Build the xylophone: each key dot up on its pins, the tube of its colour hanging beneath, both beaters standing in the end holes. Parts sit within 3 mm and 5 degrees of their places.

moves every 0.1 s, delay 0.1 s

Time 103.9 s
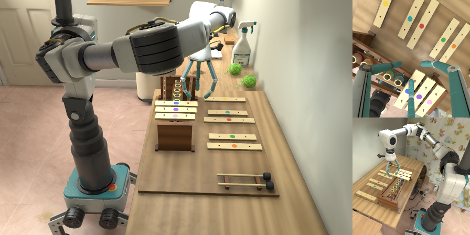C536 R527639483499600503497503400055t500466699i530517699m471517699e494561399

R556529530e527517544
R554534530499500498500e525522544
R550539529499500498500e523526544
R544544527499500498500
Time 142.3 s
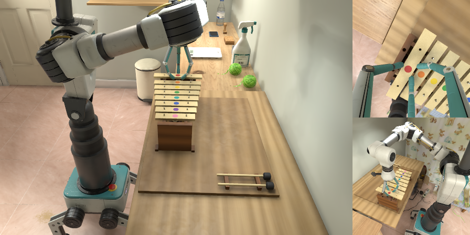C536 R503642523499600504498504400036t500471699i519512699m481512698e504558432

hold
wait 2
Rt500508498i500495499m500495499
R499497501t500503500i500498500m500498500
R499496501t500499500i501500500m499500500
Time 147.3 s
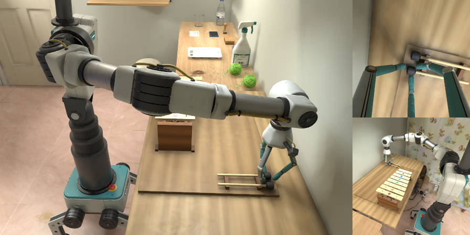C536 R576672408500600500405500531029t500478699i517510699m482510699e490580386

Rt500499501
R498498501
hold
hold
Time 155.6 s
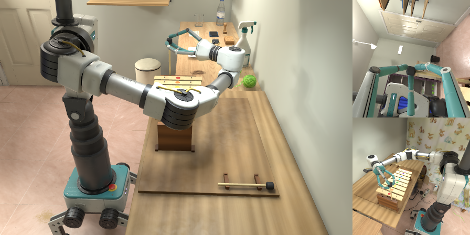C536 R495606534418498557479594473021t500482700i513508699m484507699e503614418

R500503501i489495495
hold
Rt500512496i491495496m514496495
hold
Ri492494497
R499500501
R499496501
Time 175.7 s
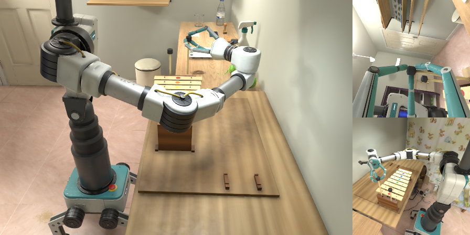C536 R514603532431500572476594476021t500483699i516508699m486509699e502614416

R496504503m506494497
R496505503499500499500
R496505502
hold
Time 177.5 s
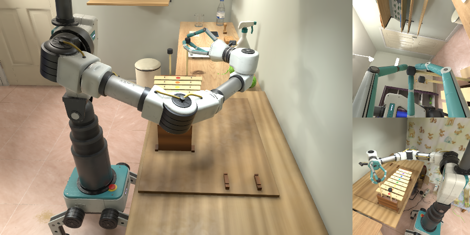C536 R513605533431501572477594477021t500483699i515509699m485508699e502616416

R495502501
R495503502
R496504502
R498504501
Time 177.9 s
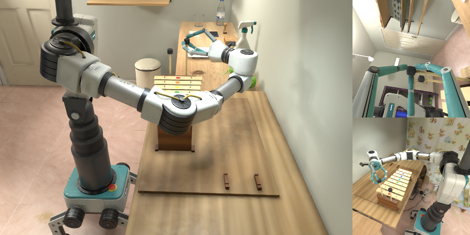C536 R512606533431501572477594477021t500483699i515509699m485508699e501617415

R499503501
hold
hold
hold
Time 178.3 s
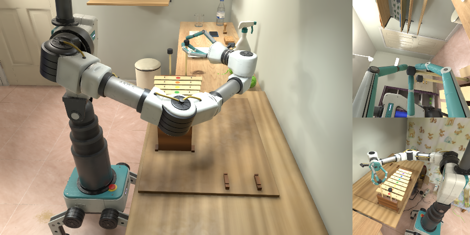C536 R512607533431501572477594477021t500483699i515509699m485508699e501617415

R499509501t501506499i492493497m506497498
R499520501t500505499i493494498m505498499
R499527501i494495498m504498499
R500527502t500504499i494495498
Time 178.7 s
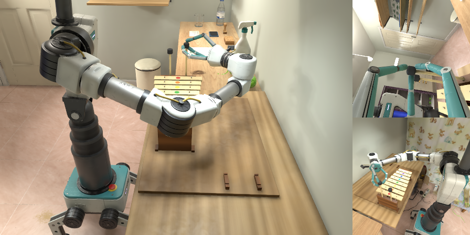C536 R512613533431501572477594477022t500483699i516508699m485509699e500620416

R499519502i495495498m503498499
hold
R499502501500500499500m503499499
hold
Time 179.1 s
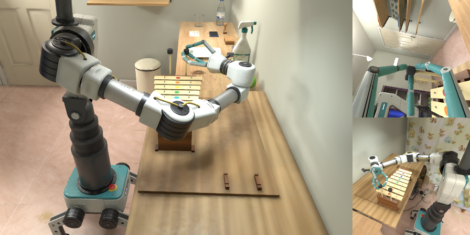C536 R512617533431500572477594477022t500482699i516508699m485508699e500622416

Rt500504499i495496498
hold
Rt500503499i497498499m502499499
R499499501t500501500i501500500m500501500
R499498501t500499500i501501500m499501500
Rt500498500i502501500m499501500
Rt500498500i502501500m498501500
Rt500498500i502501500m498501500
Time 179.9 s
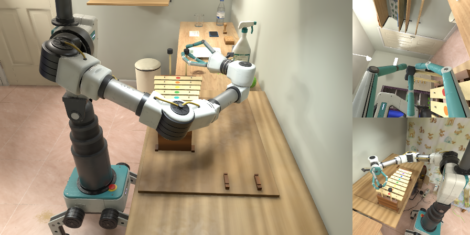C536 R512617533431501572477595477026t500480700i517509699m483509699e500622416

Rm498502500
Ri501501500
Rt500498500i502502500m498502500
Rt500494500i505504500m495503500
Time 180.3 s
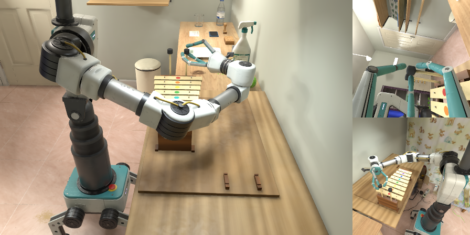C536 R512617533431501572477595477031t500478700i519510699m481511699e500622416

R499499500
R503499494
R507498487
R510497480e500494492
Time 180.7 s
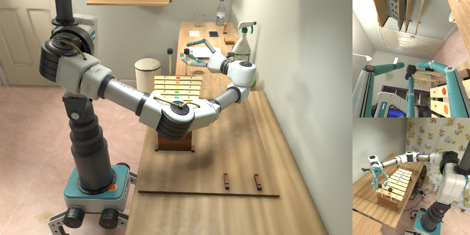C536 R513617531431501572477595477042t500472700i524513699m476513699e500622416

R509494474e499492488
R505486466e496490480
R501475460e493487473
R497462463e494483473
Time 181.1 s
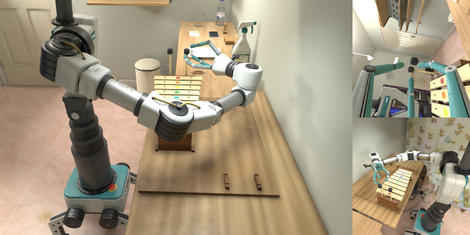C536 R516613520431501572477595477042t500472700i524513699m476513699e498618409

R496455471e496480478
R496457483e499482487
R497466492e501486494
R498479498
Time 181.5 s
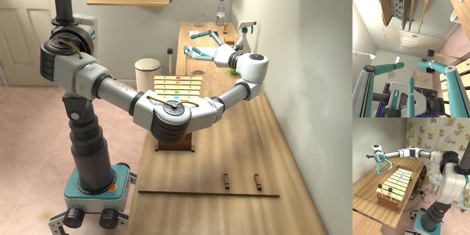C536 R515599512431501572477595477042t500472700i524513699m476513699e497612403

hold
hold
hold
hold
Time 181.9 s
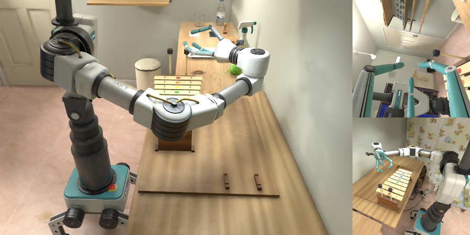C536 R515597512431501572477595477042t500472700i524513699m476513699e497611402

hold
hold
hold
hold
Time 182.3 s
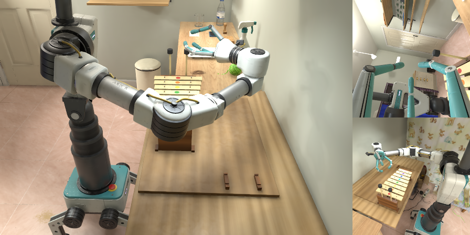C536 R515597512431501572477595477042t500472700i524513699m476513699e497611402

hold
hold
hold
hold
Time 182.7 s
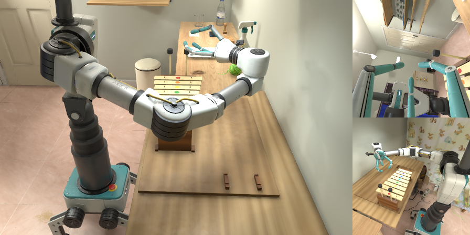C536 R515597512431501572477595477042t500472700i524513699m476513699e497611402

done
